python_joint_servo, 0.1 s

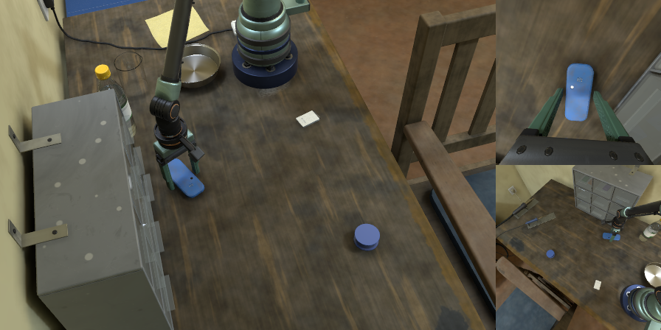R joints 42 40 104 35 113, 310 -283 13, 0 0 -100, 41 -91 0, 60. Camera 1117 -263 1067, -60 10 -79, 25 97 -7
arm.servo_j([0.740, 0.697, 1.822, 0.619, 1.977])
arm.gripper.move(0.060)

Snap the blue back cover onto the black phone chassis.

arm.servo_j([0.741, 0.651, 1.835, 0.653, 1.976])
